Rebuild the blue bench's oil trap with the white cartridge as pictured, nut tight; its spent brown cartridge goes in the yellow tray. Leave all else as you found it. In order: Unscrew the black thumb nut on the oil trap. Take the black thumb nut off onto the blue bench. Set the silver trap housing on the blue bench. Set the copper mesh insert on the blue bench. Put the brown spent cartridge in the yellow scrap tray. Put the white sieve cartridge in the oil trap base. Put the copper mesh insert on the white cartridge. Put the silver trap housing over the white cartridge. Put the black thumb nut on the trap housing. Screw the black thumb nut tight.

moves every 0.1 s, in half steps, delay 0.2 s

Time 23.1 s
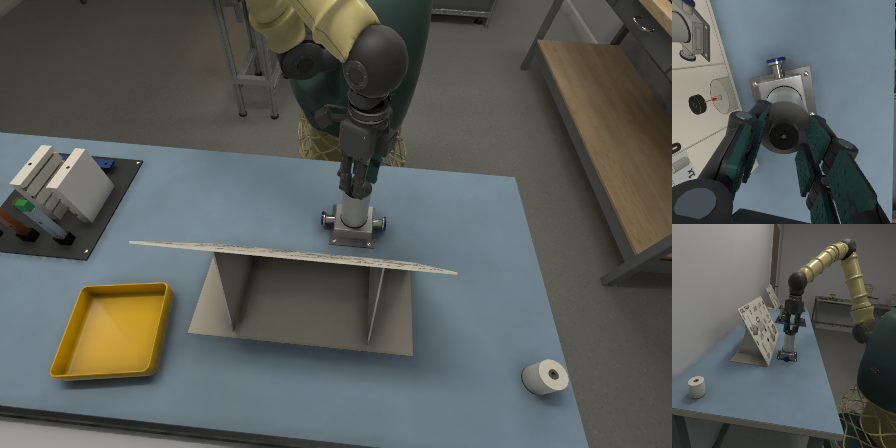C557 R516623353500600500555501583037e438514429

hold
hold
R500500500500500500477
hold
hold
R501500502
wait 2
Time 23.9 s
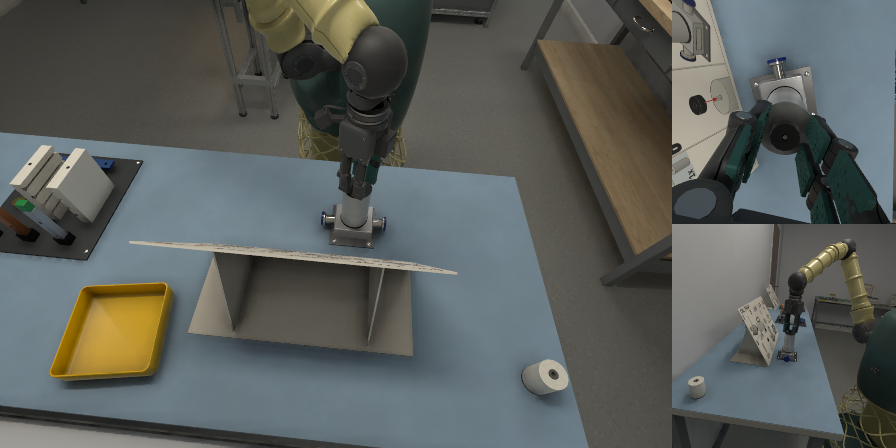C557 R516623353500600500555500583037e438514428

hold
hold
R500498500500496500500
R500498500500460500500
R500498500500412500500e438544461
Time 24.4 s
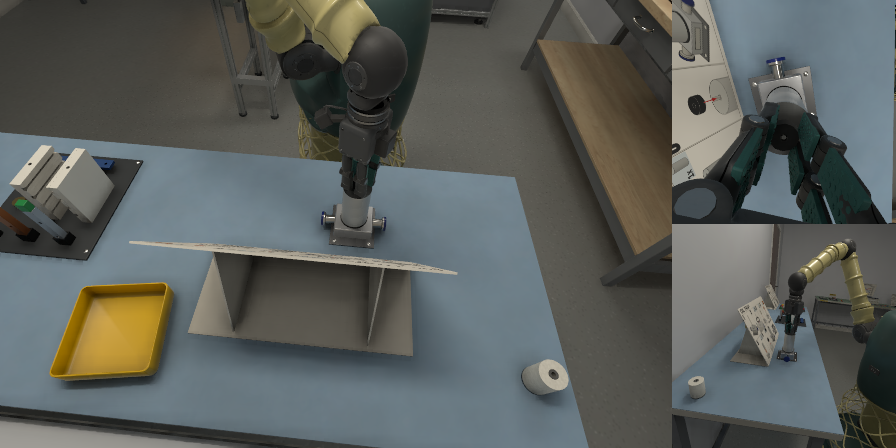C557 R516623353500600500554500584022e437515428

R500498500502388499500e419564445
R500498500502382499500e422570443
R500500500502382499500e432570446
R500500500502380499500e440570447
R500500500503382500500e450566450
